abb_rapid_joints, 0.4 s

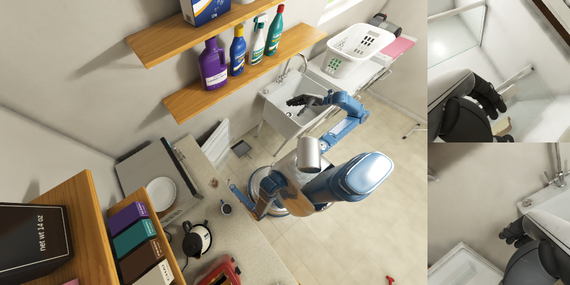R joints 90 92 -28 138 -65 76 -70, 405 -265 1103, 23 83 -51, 89 -39 -24, 136, tips 21 -16 175, 30 149 177, 6 149 178, -18 150 173, -40 147 146. L joints -22 15 1 79 -84 -58 123, 429 629 157, 35 61 -71, -33 -63 -70, 42, tips 21 -34 177, 34 -98 178, 9 -96 177, -14 -57 94, -30 -55 85. Torso joints 36. Camera 96 606 2054, 42 -18 -89, -56 -82 -10
T_ROB_R: MoveAbsJ [90.1,91.9,-28.3,138.4,-64.6,76.2,-69.5], vmax, fine, tool0;
T_ROB_R: g_MoveTo 136.3;
T_ROB_R: Set_thumb [21.3,-15.6,175.2];
T_ROB_R: Set_index [29.9,148.5,177.0];
T_ROB_R: Set_middle [5.6,149.2,177.9];
T_ROB_R: Set_ring [-17.8,149.8,172.7];
T_ROB_R: Set_little [-39.9,147.1,145.8];
T_ROB_L: MoveAbsJ [-21.5,15.1,0.8,79.2,-83.7,-57.7,123.5], vmax, fine, tool0;
T_ROB_L: g_MoveTo 41.6;
T_ROB_L: Set_thumb [21.5,-34.2,176.9];
T_ROB_L: Set_index [33.9,-98.4,178.2];
T_ROB_L: Set_middle [8.8,-95.8,177.3];
T_ROB_L: Set_ring [-13.9,-56.9,94.2];
T_ROB_L: Set_little [-29.9,-55.2,84.9];
Set_torso [36.1];

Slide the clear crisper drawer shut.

T_ROB_R: Set_thumb [21.2,-15.5,175.3];
T_ROB_R: Set_index [29.9,148.4,177.0];
T_ROB_R: Set_middle [5.6,149.1,178.0];
T_ROB_R: Set_ring [-17.8,149.7,172.7];
T_ROB_R: Set_little [-39.9,147.0,145.9];
T_ROB_L: MoveAbsJ [-21.6,15.0,0.8,79.4,-83.4,-57.5,123.4], vmax, fine, tool0;
T_ROB_L: g_MoveTo 45.0;
T_ROB_L: Set_thumb [21.6,-34.3,176.9];
T_ROB_L: Set_middle [9.1,-103.6,178.7];
T_ROB_L: Set_ring [-14.0,-57.3,93.4];
T_ROB_L: Set_little [-29.5,-55.1,85.0];
